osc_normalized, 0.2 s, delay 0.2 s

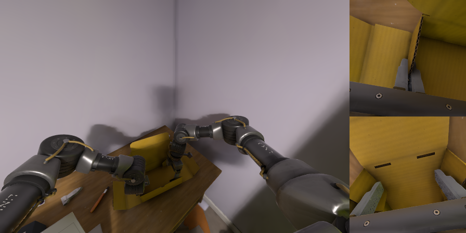R 532 -109 874, -3 20 -98, -99 -16 -1, 98. L 508 87 858, 44 8 -89, 17 -99 0, 3. Base. Camera 150 -23 1548, 79 -22 -57, -26 -97 0

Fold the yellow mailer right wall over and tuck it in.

[0.037, -0.226, 0.029, -0.002, -0.014, 0.022, -0.10, 0.000, 0.000, 0.000, 0.000, 0.000, 0.000, 1.00, 0.000, 0.000, 0.000]
